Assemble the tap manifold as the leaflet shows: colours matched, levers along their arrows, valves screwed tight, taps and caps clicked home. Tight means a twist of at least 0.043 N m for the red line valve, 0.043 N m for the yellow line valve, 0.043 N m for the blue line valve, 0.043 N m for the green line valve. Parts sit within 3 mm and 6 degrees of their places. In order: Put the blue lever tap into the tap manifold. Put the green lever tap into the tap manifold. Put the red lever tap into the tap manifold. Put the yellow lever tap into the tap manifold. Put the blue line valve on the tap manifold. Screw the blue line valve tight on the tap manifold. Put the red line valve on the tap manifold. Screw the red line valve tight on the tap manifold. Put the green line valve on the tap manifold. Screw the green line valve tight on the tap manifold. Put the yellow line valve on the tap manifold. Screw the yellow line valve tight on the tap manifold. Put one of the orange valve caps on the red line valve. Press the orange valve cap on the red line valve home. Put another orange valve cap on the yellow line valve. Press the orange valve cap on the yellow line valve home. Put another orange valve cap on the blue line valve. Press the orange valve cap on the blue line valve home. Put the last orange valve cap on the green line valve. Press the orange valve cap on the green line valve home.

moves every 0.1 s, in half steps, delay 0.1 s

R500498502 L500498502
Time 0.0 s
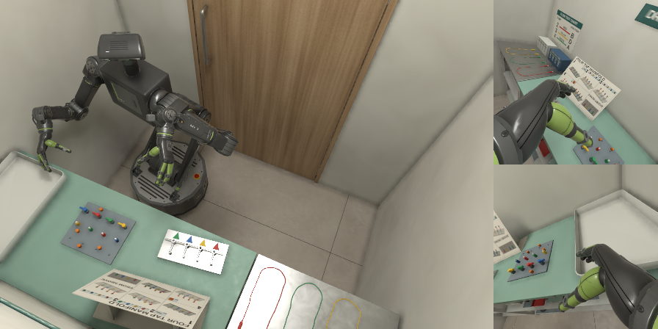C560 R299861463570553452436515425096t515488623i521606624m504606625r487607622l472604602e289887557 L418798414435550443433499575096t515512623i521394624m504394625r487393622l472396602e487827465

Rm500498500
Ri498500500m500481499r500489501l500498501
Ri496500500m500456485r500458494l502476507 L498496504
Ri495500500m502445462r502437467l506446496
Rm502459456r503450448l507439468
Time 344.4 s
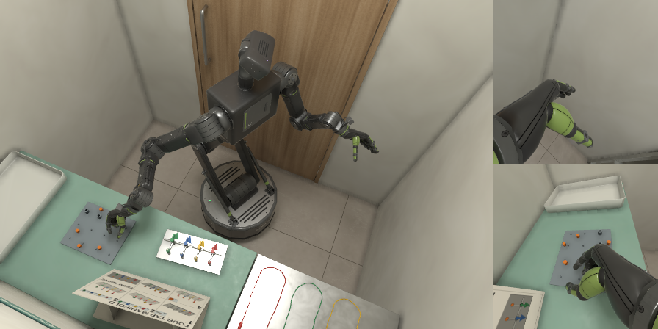C560 R372862380478571434415519549018t515523624i516570625m506543574r490540566l479539560e406846472 L645841460533549419410491458096t515512623i521394624m504394625r487393622l472396602e582873533

R439494588514522510500e490472548
R451492581514520508500e493476542
R460490569512516506500e495480532
R466490559510514504500e497482526
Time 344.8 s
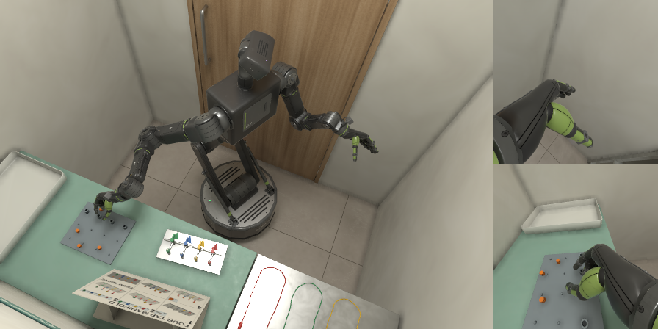C560 R356860399462575446423507564018t515523624i516570625m506543574r490540566l479539560e404840482 L644841460533549419410492458096t515512623i521394624m504394625r487393622l472396602e582873533

R477492543508512504500e497484520
R485492530506508504500
R493494518504504502500
hold
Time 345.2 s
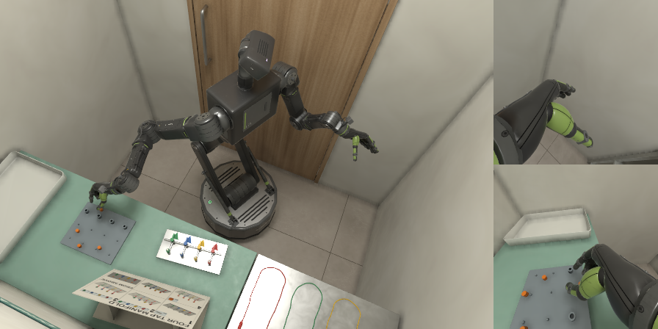C560 R350859409455577454429501570018t515523624i516570625m506543574r490540566l479539560e403837487 L644840460533549419410492458096t515512623i521394624m504394625r487393622l472396602e582873533

hold
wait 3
R504498498
hold
hold
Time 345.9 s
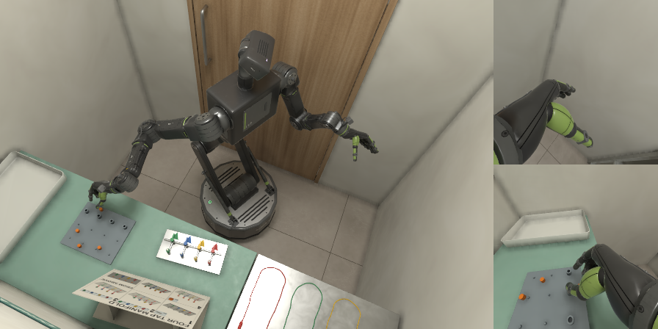C560 R349858410455577455429500571018t515523624i516570625m506543574r490540566l479539560e403836487 L644840460533549419410492458096t515512623i521394624m504394625r487393622l472396602e582873533

R504496500
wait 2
R500502506500488500500e511510520
R496508514500472500500e525520541
R495512518500466500500e534526551
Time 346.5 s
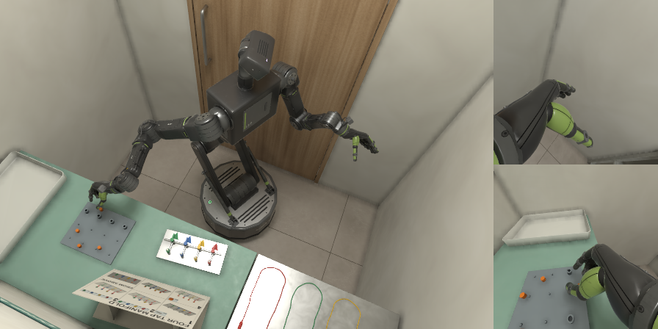C560 R349859410457577453427500568018t515523624i516570625m506543574r490540566l479539560e404837489 L644841460533549420410492458096t515512623i521394624m504394625r487393622l472396602e582873533

R495516518500466500500e539528545
R496518514500466502500e539526541
R496520512500464502500e537522537
R496520512500464500500e533520531
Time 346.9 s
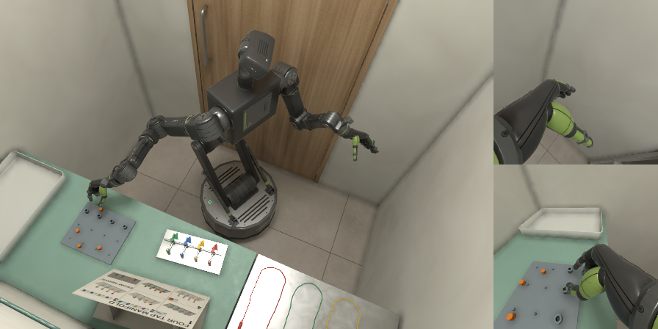C560 R348863413470577444412500547018t515523624i516570625m506543574r490540566l479539560e412843498 L645840461533549419410492458096t515512623i521394624m504394625r487393622l472396602e582873533

R496520512500466500500e529516525
R496520512500466500500e525512523
R496520510500466502500e519508519
R496520508500466502500e513502516
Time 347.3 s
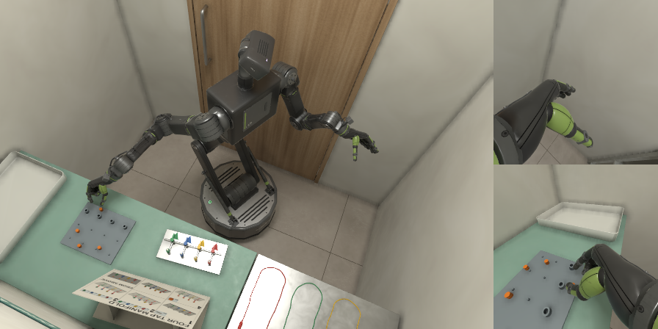C560 R348868416486577438403501523018t515523624i516570625m506543574r490540566l479539560e418846504 L644840460533549419410492458096t515512623i521394624m504394625r487393622l472396602e582873533

R496522508500466500500e508498512
R496520508500464500500e504496508
R496520508500466502500e500496504
R498520506500468502500e496496500
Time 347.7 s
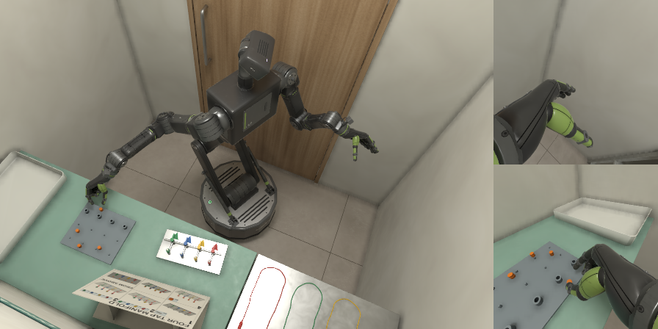C560 R347873417502577436400501497018t515523624i516570625m506543574r490540566l479539560e420846507 L644840460533549419410492458096t515512623i521394624m504394625r487393622l472396602e582873533

R498520502502468502500e494502492
R500510500500478502500e496508488
R502504500500490500500e502512488
Re504512490
